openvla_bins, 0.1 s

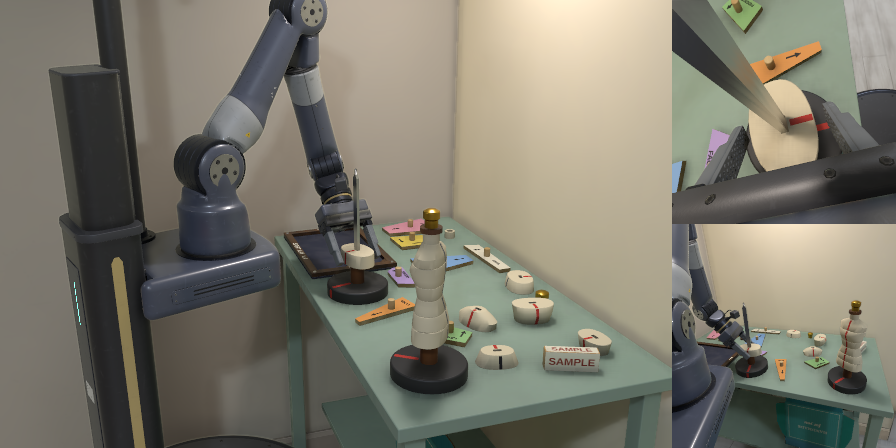R 46 68 1557, 31 89 -32, -88 14 -46, 81. Base. Camera 638, -2 -95 -31

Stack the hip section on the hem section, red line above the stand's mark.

125 123 132 128 126 127 189 128 128 128
